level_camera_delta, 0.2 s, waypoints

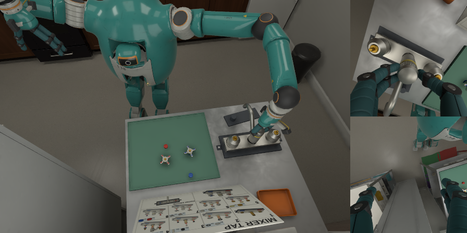R -485 488 573, 0 100 0, 99 0 -13, 126, tips 0 -75 146, 12 74 147, -12 74 147. L 336 739 361, -1 100 1, -85 0 -52, 30, tips 0 24 144, 12 -24 146, -12 -23 146. Base. Camera 877, -1 86 50, 100 1 0

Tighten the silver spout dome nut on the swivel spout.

R500500499 L502499499499556500485t500470486i500526490m500522492 B500500500
